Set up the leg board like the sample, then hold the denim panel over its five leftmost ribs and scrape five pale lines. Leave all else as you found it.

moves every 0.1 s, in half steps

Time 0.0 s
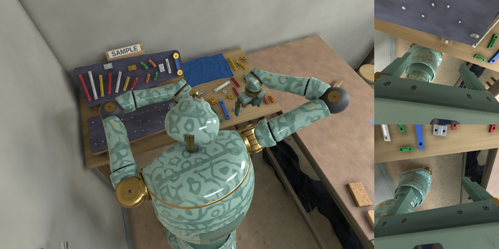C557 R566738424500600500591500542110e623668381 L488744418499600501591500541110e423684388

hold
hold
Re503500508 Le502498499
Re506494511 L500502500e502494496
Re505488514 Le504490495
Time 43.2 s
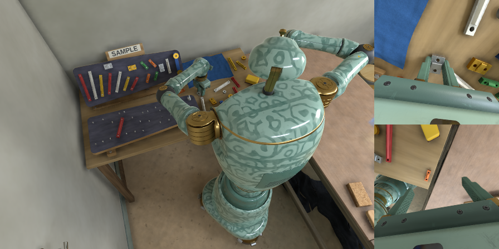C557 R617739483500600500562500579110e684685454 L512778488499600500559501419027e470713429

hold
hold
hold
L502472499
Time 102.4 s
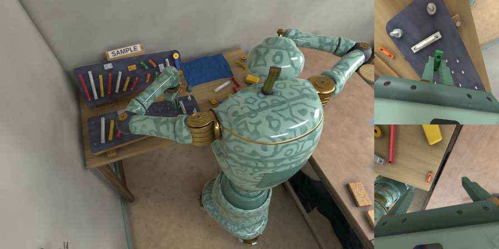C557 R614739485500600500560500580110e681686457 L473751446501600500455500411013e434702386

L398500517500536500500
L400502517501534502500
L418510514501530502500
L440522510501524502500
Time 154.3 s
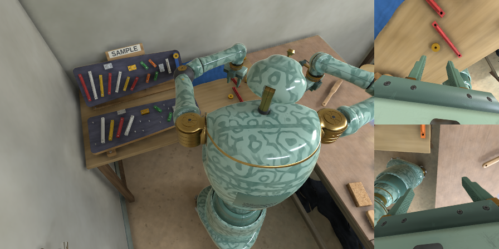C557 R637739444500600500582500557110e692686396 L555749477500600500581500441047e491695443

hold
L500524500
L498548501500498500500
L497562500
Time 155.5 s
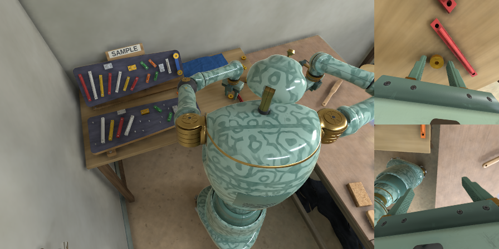C557 R637739444500600500582500557110e691685396 L555777477499600500581501442047e494712439

hold
hold
L500498497500500500460
L499498498500500500460
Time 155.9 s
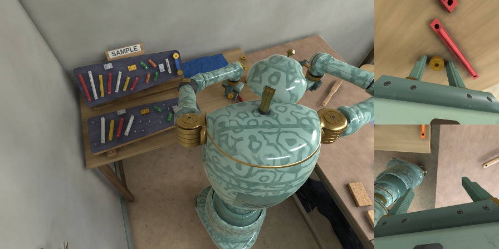C557 R637739444500600500582500557110e692685396 L555778477499600500581501442032e495712439

L499500498500500500468
hold
hold
hold
L500472500
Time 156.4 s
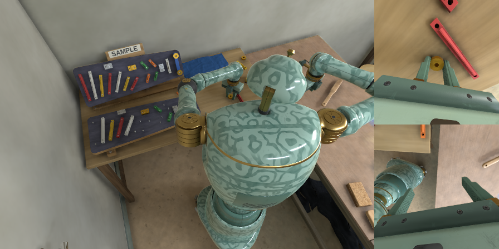C557 R637739444500600500582500557110e691685396 L555778477499600500581501442029e495712439

L500442500
L500418500
L499410498
L490408493
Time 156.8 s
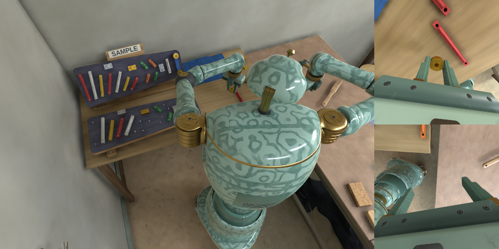C557 R637739444500600500582500557110e692685396 L554760477499600501581501442029e492704441

L478414484500498500500
L454434469500488500500
L432458456500476500500
L414480445497472500500
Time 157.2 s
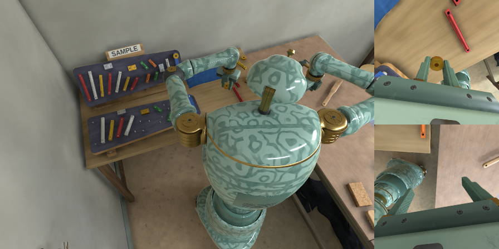C557 R637739444500600500582500557110e692686396 L544748470500600502587501452029e480694441

L405494439497472500500
L402500436497472500500
L402500436498472501500
L404498435498472501500
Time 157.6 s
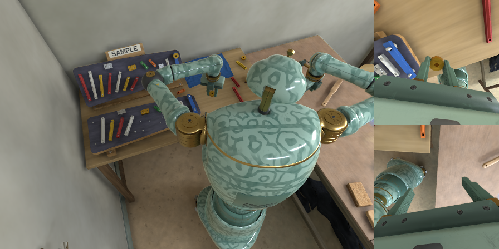C557 R637739444500600500582500557110e692686396 L523748457500600501595500470029e458692432

L405498436498472501500e410496433
L407502439497472500500
L415506443497474500500
L440520460498482501500
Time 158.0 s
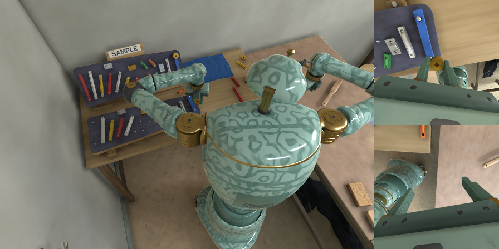C557 R637739444500600500582500557110e692685396 L505749445501600501599499489029e440691417

L469532478498484501500
L487526492498454501500
L495510496498416501500
L499500498500396500500
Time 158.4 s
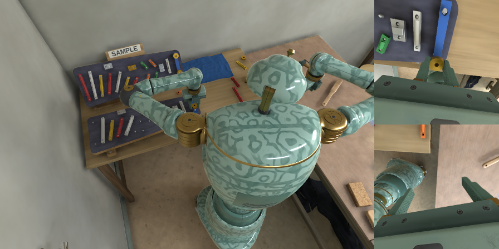C557 R637739444500600500582500557110e692685396 L502753443500600500597500522029e437692413

L502498499500400500500
L500498500500436500500
L500498500500476500500
hold
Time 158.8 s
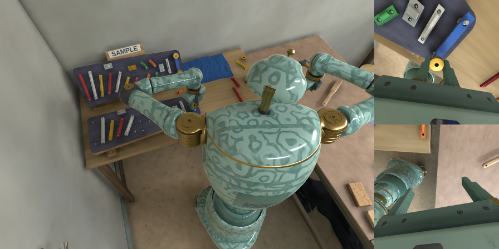C557 R637739444500600500582500557110e691685396 L502753443500600500576500565029e437690413

hold
L500506497
L502512496
L502512496
L500510497
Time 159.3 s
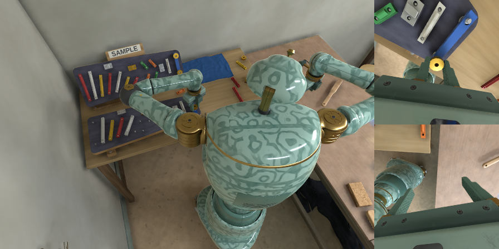C557 R637739444500600500582500557110e691685396 L502755443500600500576500565029e437691413

L499510498
L500510500
hold
hold
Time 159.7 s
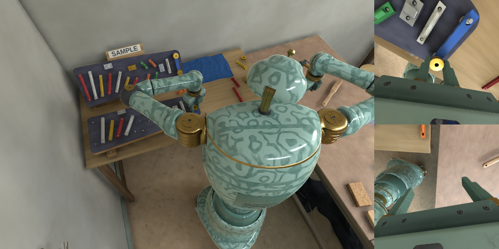C557 R637739444500600500582500557110e691685396 L502757443500600500576500565029e437692413

hold
hold
L500504497500544500500
L500504497500590500500
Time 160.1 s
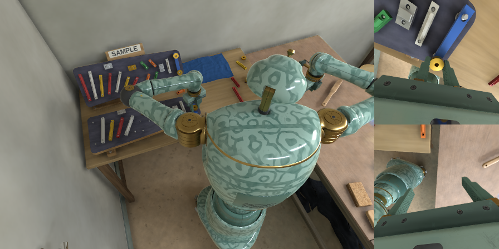C557 R637739444500600500582500557110e691685396 L502757443500600500588500548029e437692413

L500504497500610500500
L500504497500612500500
L500504497500612500500
L502504499500612500500
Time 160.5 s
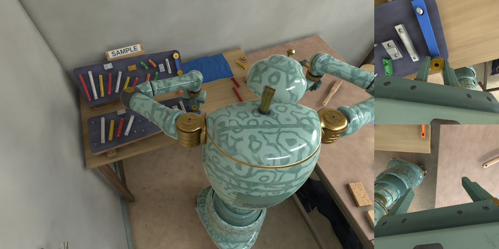C557 R637739444500600500582500557110e691685396 L502757443500600500595500469029e437694413

L502504499500612500500
L502504499502612499500
L502504499502612499500
L500504497500612500500
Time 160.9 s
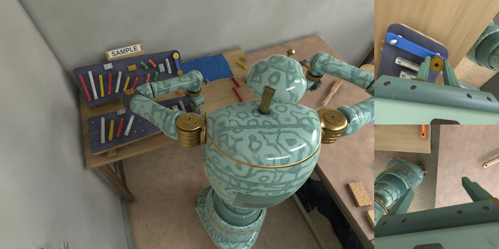C557 R637739444500600500582500557110e691685396 L502757443500600501542501409029e437697412

L500504497500612500500
L502504496500612500500
L502504496500612500500
L502504496500612500500
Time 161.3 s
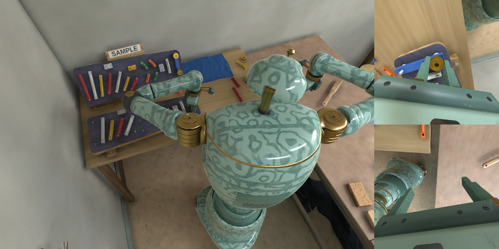C557 R637739444500600500582500557110e691685396 L502757443500600500463500407029e437699411

L502504496500612500500
L502504496500612500500
L502504496500612500500
L502504496500614500500
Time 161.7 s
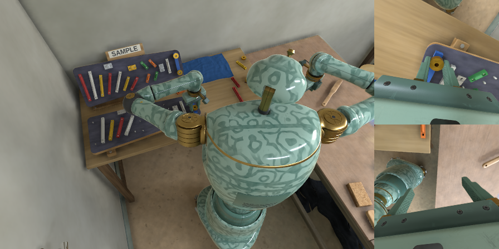C557 R637739444500600500582500557110e691685396 L502757443500600500407500464029e437702411

L502504496500614500500
L502504496500612500500
L500504497500612500500e502524493
L499504496500612500500
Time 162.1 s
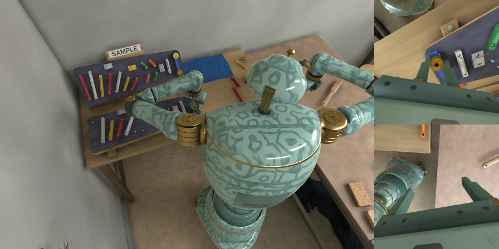C557 R637739444500600500582500557110e691685396 L502757443500600501410499544029e438706410

L499504496500612500500
L499504496500612500500
L499504496500612500500
L499504496500604500500
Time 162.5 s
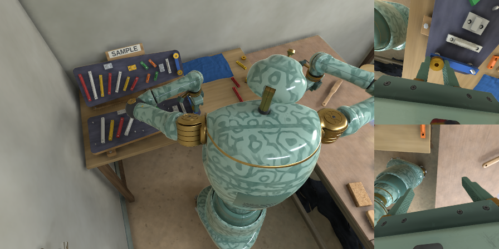C557 R637739444500600500582500557110e692685396 L502757443500600501470499595029e438709409

L499504496500568500500
hold
hold
hold
L499498498
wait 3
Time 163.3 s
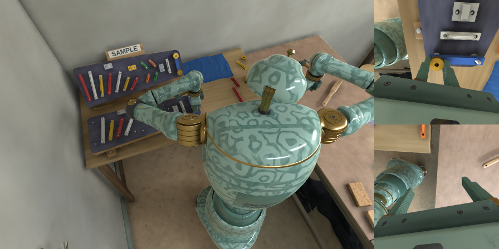C557 R637739444500600500582500557110e691685396 L502757443500600501489499599029e439710409

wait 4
L499498498500500500510
hold
hold
L500500500
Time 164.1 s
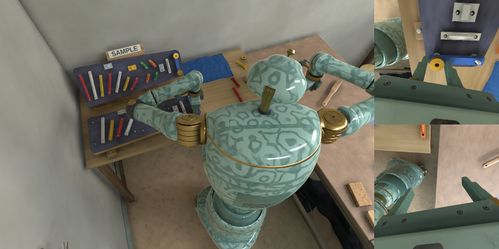C557 R637739444500600500582500557110e691685396 L502757443500600501489499599039e438710409

L500500500500490500500
L500502497500452500500
L500502497500412500500
L499502498500392500500
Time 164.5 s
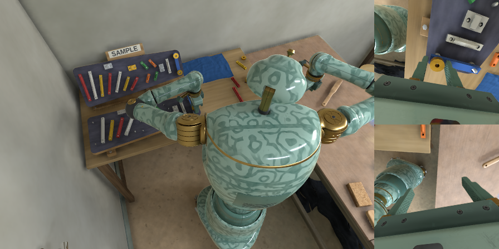C557 R637739444500600500582500557110e691685396 L502757443500600501457499590039e438709409

L500500500500390500500
L500500500500390500500
L502500499500390500500
L500498497500390500500
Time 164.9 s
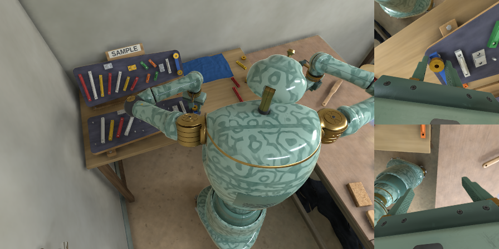C557 R637739444500600500582500557110e691685396 L502758443500600501405499530039e438705410

L500498500500390500500
L500498500499390498500
L500500500499390498500
L499500498500388500500
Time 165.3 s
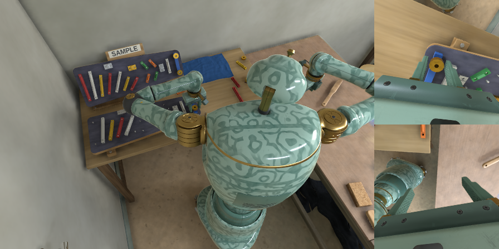C557 R637739444500600500582500557110e691685396 L502758443500600500413500451039e437702411

L499498498500388500500
L500498500500390500500
L500500500498390501500
L502500499498390501500
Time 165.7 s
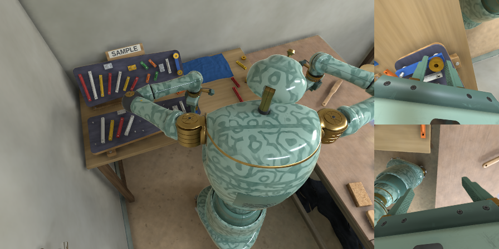C557 R637739444500600500582500557110e691685396 L502758443500600500477500403039e437699412

L502498499500390500500
L499498498500390500500
L499498498500390500500
L500500500500390500500
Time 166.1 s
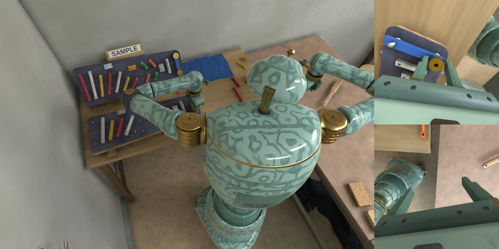C557 R637739444500600500582500557110e691685396 L502757443500600500555501416039e437697412

L502500499500390500500
L500498500500390500500
L499498498500390500500
L499500498499390498500
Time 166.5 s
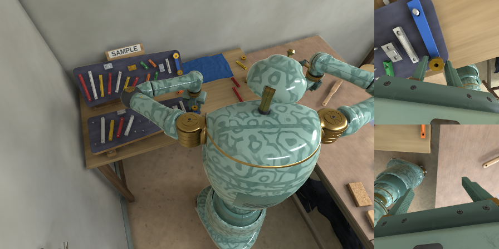C557 R637739444500600500582500557110e691685396 L502757443499600500599501483039e437694413

L502500499500390500500
L502498499500388500500
L500498500500400500500
L499498498500440500500
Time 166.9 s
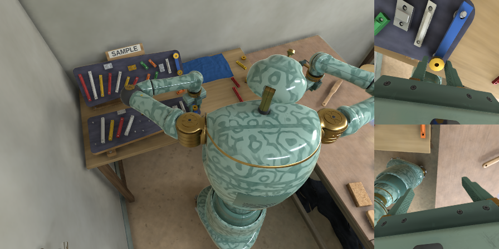C557 R637739444500600500582500557110e691685396 L502757443500600500581500558039e437691413

hold
L500500500
L500500500500500500462
hold
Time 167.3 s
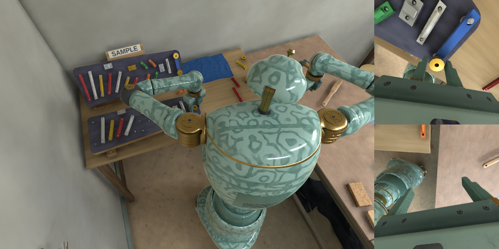C557 R637739444500600500582500557110e691685396 L502757443500600500576500565030e437691414

hold
hold
L499500498500510500500
L499500498500550500500
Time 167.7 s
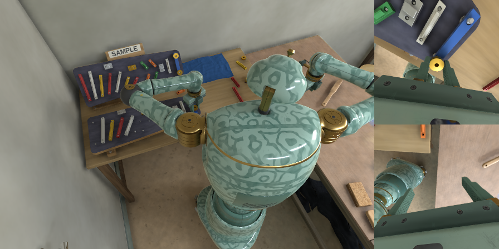C557 R637739444500600500582500557110e691685396 L502757443500600500577500563029e437691414

L499500498500590500500
L500500500500608500500
L502500499500610500500
L502500499500610500500
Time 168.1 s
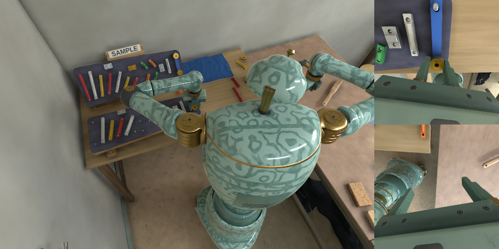C557 R637739444500600500582500557110e691685396 L502757443499600500600501496029e437694413

L502500499500610500500
L502500499500610500500
L502500499500610500500
L502500499500610500500
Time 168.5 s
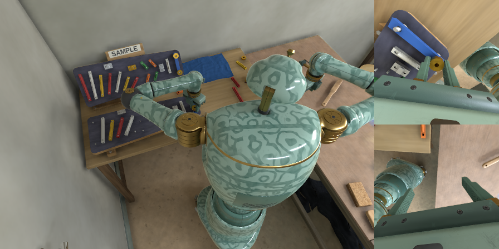C557 R637739444500600500582500557110e691685396 L502757443499600500566501425029e437696412

L502500499499612498500
L503500498500612500500
L503500498500610500500
L503500498499610498500
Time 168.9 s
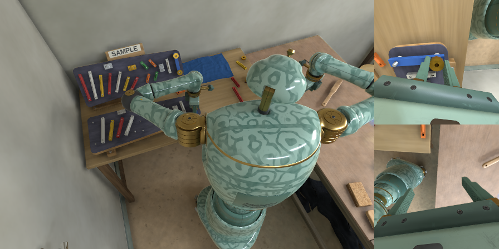C557 R637739444500600500582500557110e691685396 L502758443499600501490500401029e437698412

L503500498499610498500
L502500496500610500500
L502500496500612500500
L502500496500612500500e505522496
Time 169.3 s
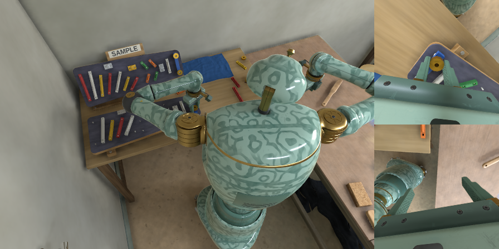C557 R637739444500600500582500557110e692685396 L502758443500600501420500440029e437701411

L502500496500610500500
L502500496500610500500
L502500496500612500500
L501500494500612500500
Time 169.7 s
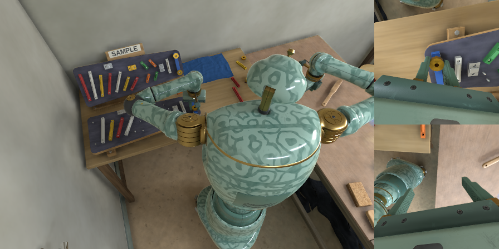C557 R637739444500600500582500557110e692685396 L502758443500600501400500507029e438705410

L501500494500610500500
L499500496500610500500
L499500496500610500500
L499500496500612500500
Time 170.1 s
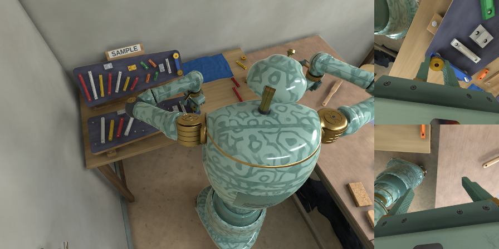C557 R637739444500600500582500557110e692685396 L502758443500600500445500584029e438708410

L499500496500600500500
L499500496500560500500
L498500497500522500500
hold
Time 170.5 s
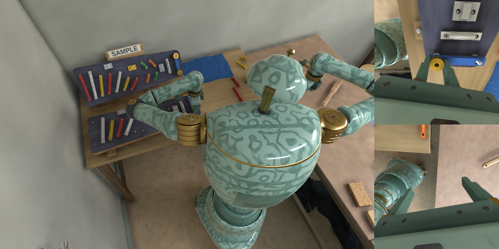C557 R637739444500600500582500557110e691685396 L502758443500600500490500599029e439710409

hold
L499500498500500500500
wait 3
L499500498500500500500
hold
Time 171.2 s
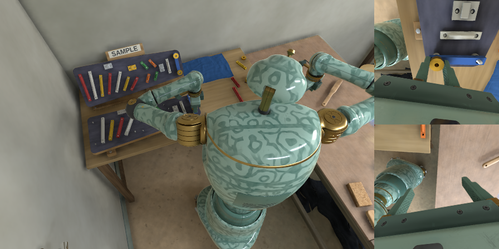C557 R637739444500600500582500557110e691685396 L502758443500600500491500600029e439710409

hold
hold
L500500500500500500510
hold
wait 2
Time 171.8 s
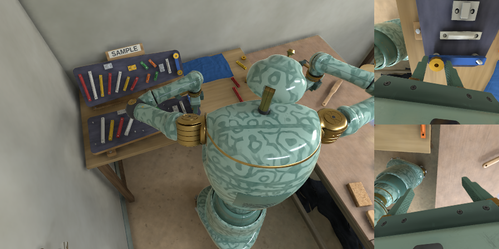C557 R637739444500600500582500557110e691685396 L502758443500600500491500600039e439710409

L499498498500498500500
L499498498500464500500
L500498497500420500500
L500498497500396500500
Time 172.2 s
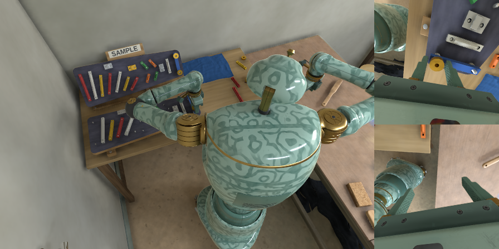C557 R637739444500600500582500557110e691685396 L502758443500600500455500589039e438709410

L499500498500390500500
L499500498500390500500
L500498500500390500500
L502498499500390500500
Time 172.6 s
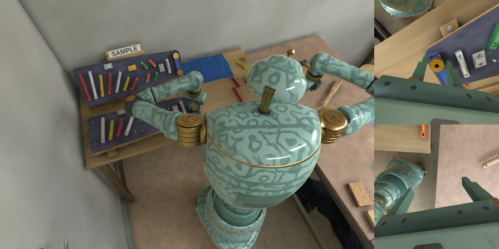C557 R637739444500600500582500557110e691685396 L502758443500600500404500528039e437705410

L500500500500390500500
L500500500500390500500
L499498498498390501500
L499498498500390500500
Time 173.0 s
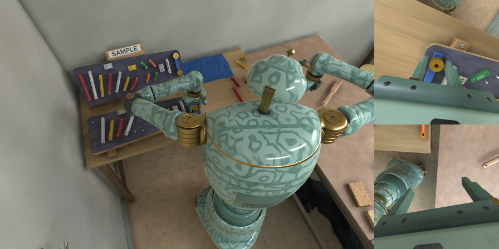C557 R637739444500600500582500557110e691685396 L502758443500600500414500449039e437702411

L500500500500390500500
L502500499500390500500
L502498499500390500500
L499498498500390500500
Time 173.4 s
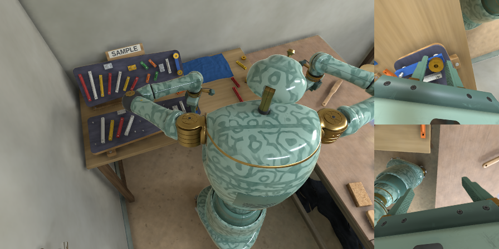C557 R637739444500600500582500557110e691685396 L502758443500600501478501402039e437699412

L499498498500388500500
L500500500499388498500
L500500500499390498500
L500500500498390501500
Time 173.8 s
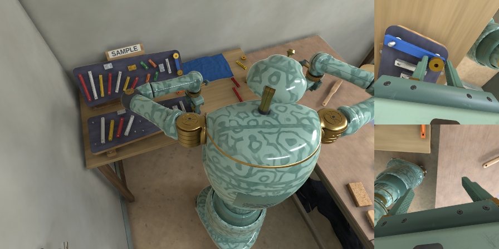C557 R637739444500600500582500557110e691685396 L502758443500600500557500418039e437697412

L502498499498390501500
L502498499500390500500
L499498498500390500500
L499500498500390500500
